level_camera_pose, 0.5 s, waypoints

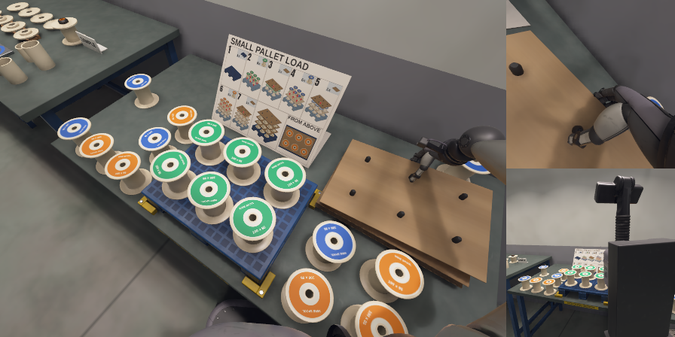R 466 561 379, -26 95 -17, 46 28 84, 63, tips 12 1 105, 17 80 105, 3 73 105, -11 74 102. Base. Camera 637, 0 82 57, 100 0 0
R617640345474595483546528584063t500500500i500500500m500500500r500500500 B500500500

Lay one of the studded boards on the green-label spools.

R616622345472594482545530584048t503530497i500480500m500498500r500496500
